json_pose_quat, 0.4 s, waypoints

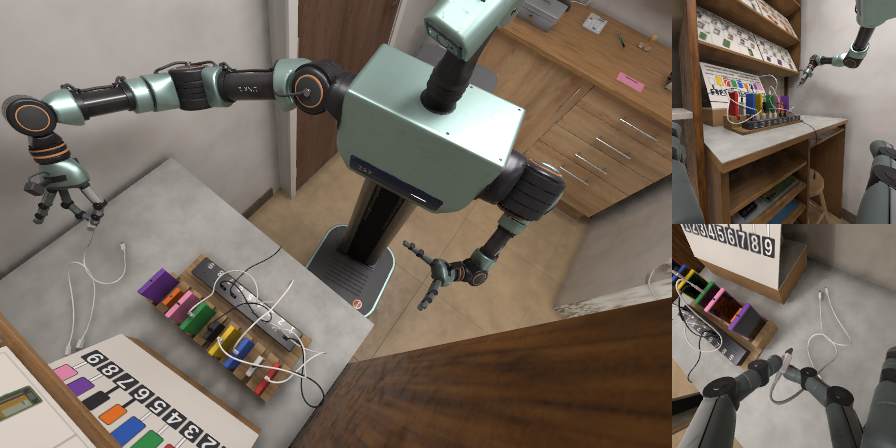R 522 -567 1130, 38 38 -84, 50 -85 -16, 48, tips 0 -10 144, 12 104 128, -12 5 143. L 165 169 947, 56 -80 20, -81 -58 -5, 126, tips 0 96 132, 12 -103 128, -12 -103 128. Base. Camera 571 8 1848, -43 -11 -90, -48 87 12
{"right": {"position": [0.522, -0.567, 1.130], "rotation": [0.147, -0.932, -0.231, -0.239], "gripper": 0.048, "thumb": [0.000, -0.010, 0.144], "index": [0.012, 0.104, 0.128], "middle": [-0.012, 0.005, 0.143]}, "left": {"position": [0.165, 0.169, 0.947], "rotation": [0.342, 0.553, -0.306, 0.695], "gripper": 0.126, "thumb": [0.000, 0.096, 0.132], "index": [0.012, -0.103, 0.128], "middle": [-0.012, -0.103, 0.128]}, "base": [0.000, 0.000, 0.000]}

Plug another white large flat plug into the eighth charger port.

{"right": {"position": [0.480, -0.603, 1.259], "rotation": [0.147, -0.961, -0.097, -0.214], "gripper": 0.033, "thumb": [0.000, 0.002, 0.138], "middle": [-0.012, -0.008, 0.137]}}
